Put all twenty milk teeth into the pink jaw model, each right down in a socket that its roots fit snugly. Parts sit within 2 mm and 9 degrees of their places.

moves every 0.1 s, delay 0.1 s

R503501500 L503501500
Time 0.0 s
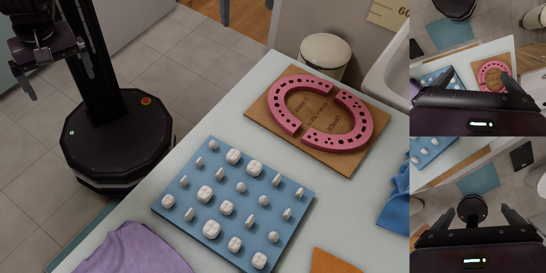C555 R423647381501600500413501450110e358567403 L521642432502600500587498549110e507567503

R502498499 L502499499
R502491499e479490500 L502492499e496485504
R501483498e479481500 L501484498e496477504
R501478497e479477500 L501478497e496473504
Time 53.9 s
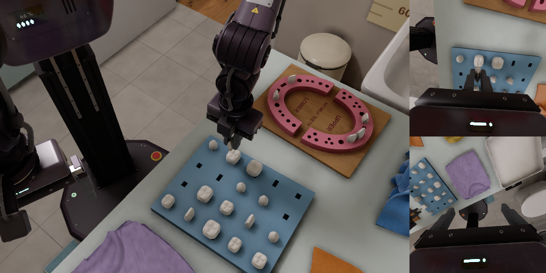C555 R442629303501600500413501450110e377549324 L514685373500600500584500446013e544593436

L532503549501497500500
L532503548501497500500
L532503548
L532503548500498500500
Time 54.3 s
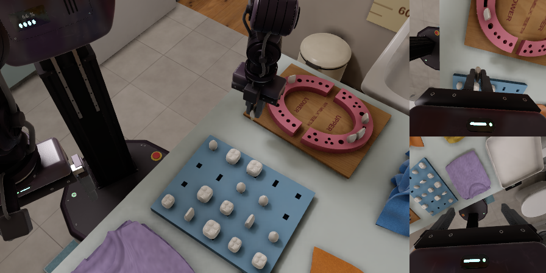C555 R442629303501600500413501450110e376549324 L528685395500600500587500450013e539597463

L531503548500497501500
Re480497500 L529503543501497501500e472498541
L525504536501498500500e477490531
L520503525501498500500e481489524
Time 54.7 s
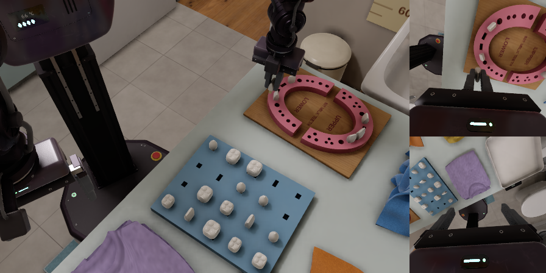C555 R442629303501600500413501450110e376549324 L540685417499600500589500454013e528599483

Re478496502 L514502515e484491518
L507503507
hold
L502502499
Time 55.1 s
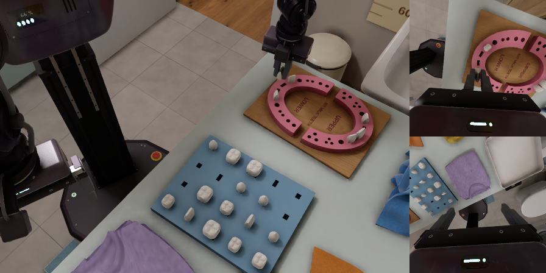C555 R442629303501600500413501450110e377549324 L546685425500600501589501455013e525595487

hold
L501503499
L502510499
L502518500500500500500
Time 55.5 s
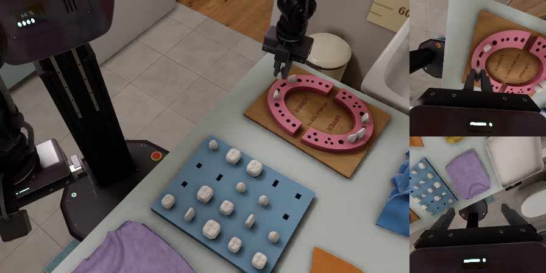C555 R442629303501600500413501450110e377549324 L546686425500600501589500455013e525595487

L503521499
L502522499
L502519499
L502516500
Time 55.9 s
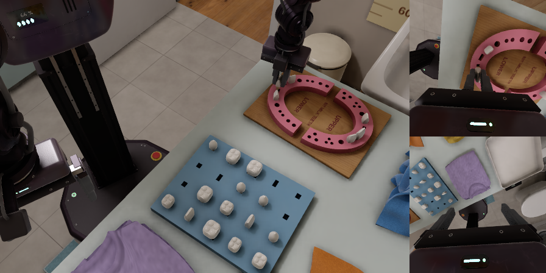C555 R442629303501600500413501450110e377549324 L546694425500600501589500455013e527595485

L501514500
L501512499
L502510500
L501509500
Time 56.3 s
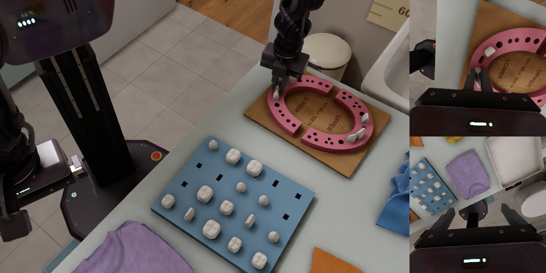C555 R442629303501600500413501450110e377549324 L546699425500600501589500455013e528596483

L501507499
hold
hold
L502503500500500501516
hold
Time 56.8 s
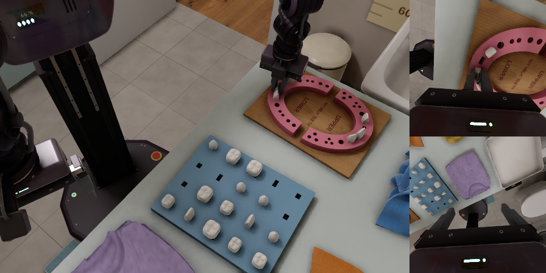C555 R442629303501600500413501450110e377549324 L546700425500600501589500455013e529596482

L502503500500500500500
hold
hold
hold
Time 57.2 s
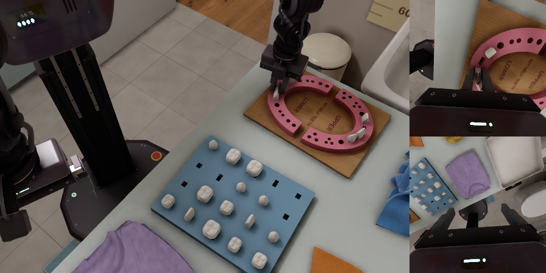C555 R442629303501600500413501450110e377549324 L546700425500600500589500455025e529596482

L501501499
L501492499
L502481498
L500477494
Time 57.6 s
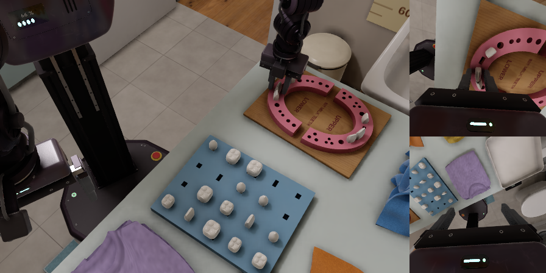C555 R442629303501600500413501450110e377549324 L546698425500600500589500455029e528595483

L498479488
L496485477500501501500
L493492465500502501500
L491498454
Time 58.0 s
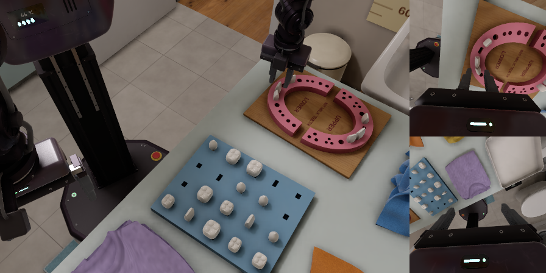C555 R442629303501600500413501450110e377549324 L545688420500600500589500454029e529595483

L489502447501502500500
L488504445
L487504445500502501500
L486504445499502501500
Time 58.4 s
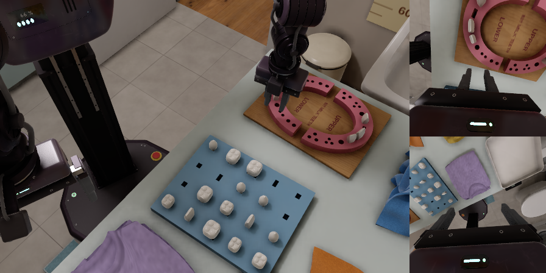C555 R442629303501600500413501450110e377549324 L539687398500600501588500452029e539598465

L486505446500502500500e511499450
L485505445500502500500e506500446
L485505444500502500500e502498445
L485508445500502500500e497495443
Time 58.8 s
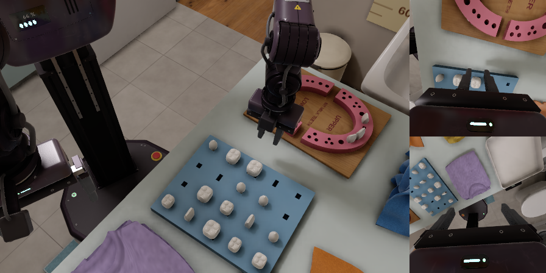C555 R442629303501600500413501450110e376549324 L533689373500600501586500449029e544601441

L488508445499502500500e493492444
L487509445499502501500e488486444
L488508446500502500500e483487444
L489506450500502500500e481491450
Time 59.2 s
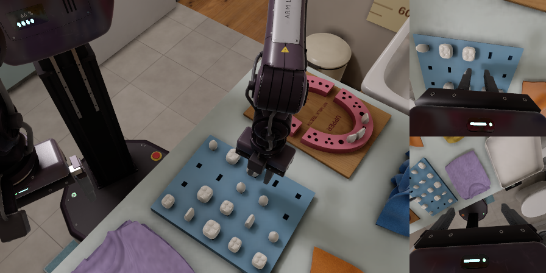C555 R442629303501600500413501450110e376549324 L526692349500600501585501447029e540599415

L491507459500502500500
L493505470
L496504481
L499503490
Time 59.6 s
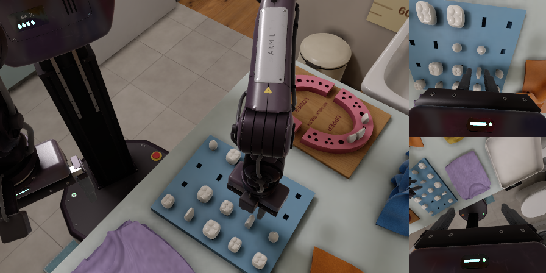C555 R442629302501600500413501450110e376549324 L521693331500600501583501444029e532599397

hold
hold
hold
L502508498
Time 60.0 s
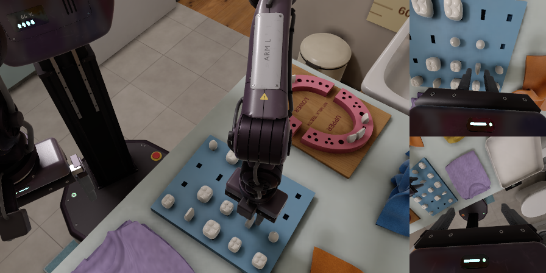C555 R442629303501600500413501450110e376549324 L521693329500600501583500444029e531599396

L502515498
L501519499
L501519499
L501515498
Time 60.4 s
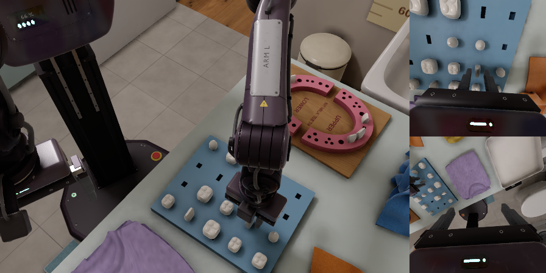C555 R442629303501600500413501450110e376549324 L521698329500600501583500444029e530601395

L501511499
hold
L501504499
hold
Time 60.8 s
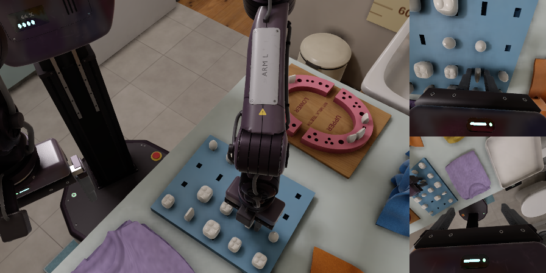C555 R442629303501600500413501450110e376549324 L521702329500600501583500444029e529604394

hold
L502502498500501500471
hold
L502503498500500501500
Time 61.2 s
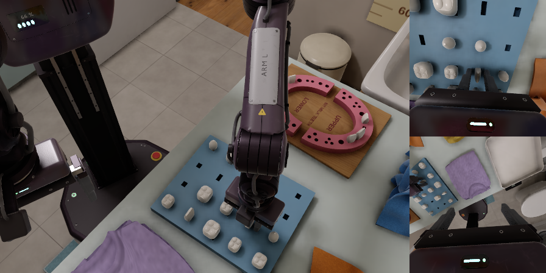C555 R442629303501600500413501450110e376549324 L521702329501600500583500444029e529604394

L501503499
hold
hold
L502502499
L502497499
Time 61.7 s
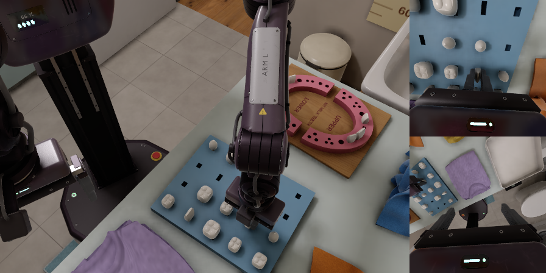C555 R442629303501600500413501450110e376549324 L521702329500600500583500444013e530604394

L501490498
L501482498
L502476499
L506475502e505476506
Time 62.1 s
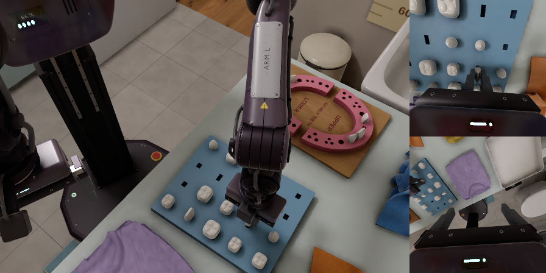C555 R442629303501600500413501450110e376549324 L521697329500600500583500444013e531601395

L511477506500499500500e507473510
L519483514e508477515
L529490521501499500500e511483521
L538496527501498501500e514487529
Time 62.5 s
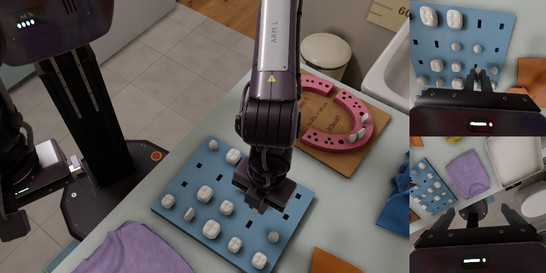C555 R442629303501600500413501450110e376549324 L525686333501600500583499445013e534593400

L544500532500497501500e514491533
L546503534e513494535
L546503534500498500500e511493536
L545502533500498500500e509494535
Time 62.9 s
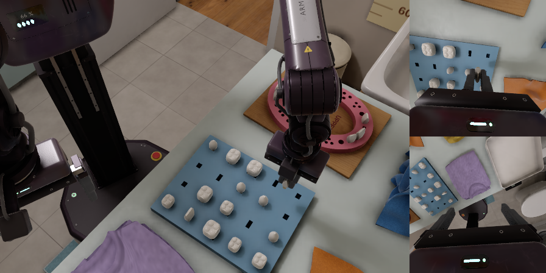C555 R442629303501600500413501450110e377549324 L543685347500600500585500447013e540592414

L544503534501498500500e507494533
L545502534501498500500e505494530
L545502534500498500500e504495530
L546503534500498500500e503498527
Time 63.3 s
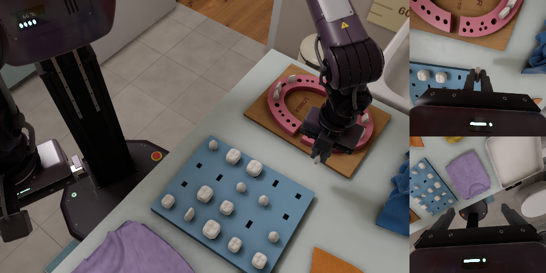C555 R442629303501600500413501450110e376549324 L563685363500600500586500450013e543591426

L547504534501497500500
L547505534
L547504533500498500500
L544504530500497500500
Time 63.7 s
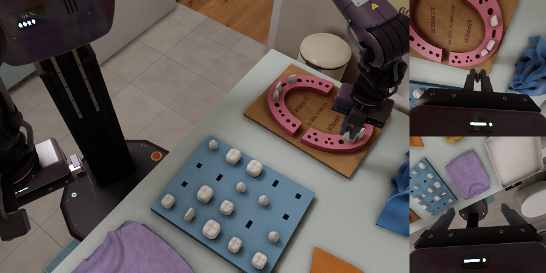C555 R442629303501600500413501450110e376549324 L582685379500600500588500452013e543593431

L537504525
L527503517
L519503511501499500500
L511503505
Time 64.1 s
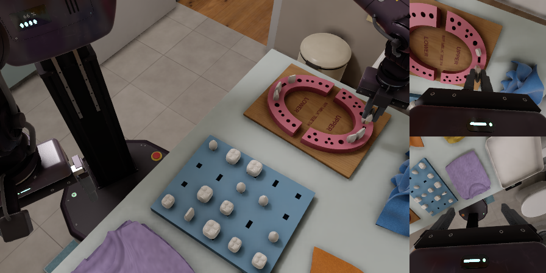C555 R442629303501600500413501450110e376549324 L597685391500600500589500454013e543595430

hold
hold
hold
L505511499
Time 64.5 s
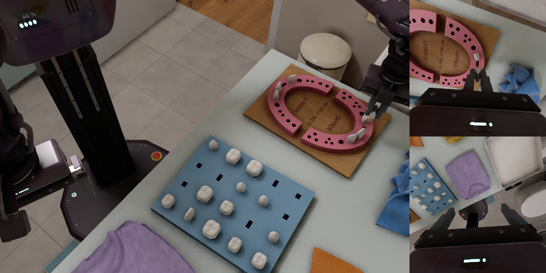C555 R442629303501600500413501450110e375549324 L599685392501600501589500455013e543596429

L505520499
L505524499
L506524499
L505521498
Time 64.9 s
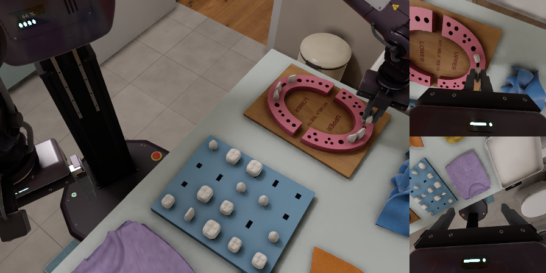C555 R442629303501600500413501450110e376549324 L598691392500600501589500455013e543599427

L505517498
L505514499
L504513500
L505512499
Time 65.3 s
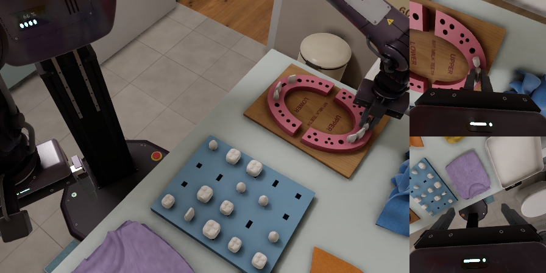C555 R442629303501600500413501450110e375549324 L599698392500600501589500455013e543602426

L506512499
Le502487515
hold
L505506499
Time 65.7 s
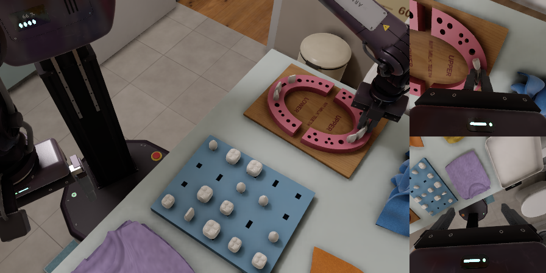C555 R442629303501600500413501450110e376549324 L599700392501600500589500455013e542604424

hold
L505506499500499501516
hold
hold
hold
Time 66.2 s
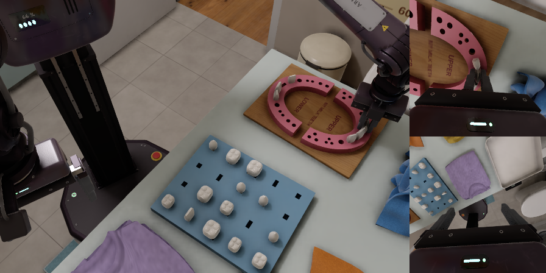C555 R442629303501600500413501450110e376549324 L599700392501600500589500455013e542604424

hold
hold
L505502499500500500500
L505492499
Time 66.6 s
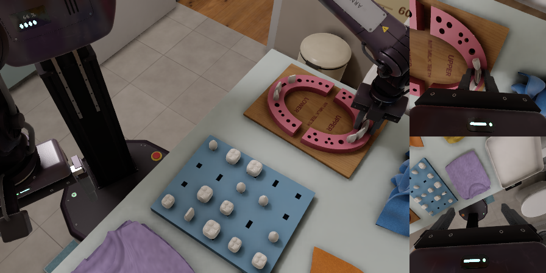C555 R442629303501600500413501450110e376549324 L599701392500600500589500455029e542604424

L504482499
L499478496
L492479493
L479484486500501501500
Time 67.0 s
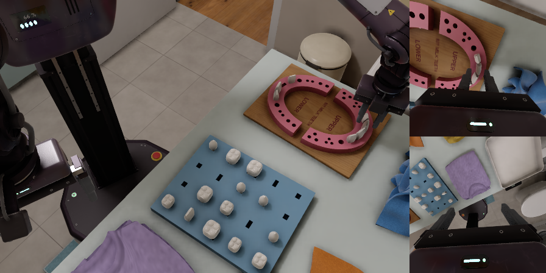C555 R442629303501600500413501450110e375549324 L597692391501600500589499455029e543599429

L467491480
L457497475501502501500
L450501471e500490518
L446503469500502501500e500491512
